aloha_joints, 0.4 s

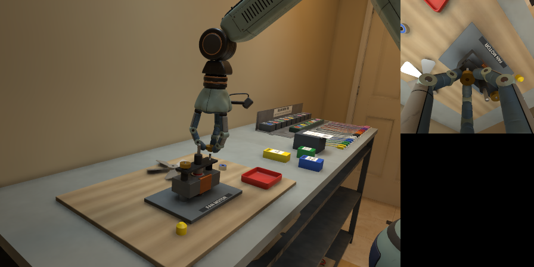R joints -11 21 101 -2 51 -93, 470 93 145, 0 0 -100, -27 96 0, 22, tips 0 -19 146, 17 10 147, -16 9 146. Torso joints 286. Base. Camera 44 697 353, 59 -77 -24, -78 -62 7
[-0.196, 0.365, 1.767, -0.036, 0.887, -1.632, 0.15, 0.000, -0.019, 0.146, 0.017, 0.010, 0.147, -0.016, 0.009, 0.146, 0.286, 0.000, 0.000, 0.000]

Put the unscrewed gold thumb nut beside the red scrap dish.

[-0.087, 0.384, 1.787, -0.028, 0.851, -1.449, 0.05, 0.000, -0.011, 0.143, 0.009, 0.003, 0.143, -0.008, 0.006, 0.142, 0.286, 0.000, 0.000, 0.000]
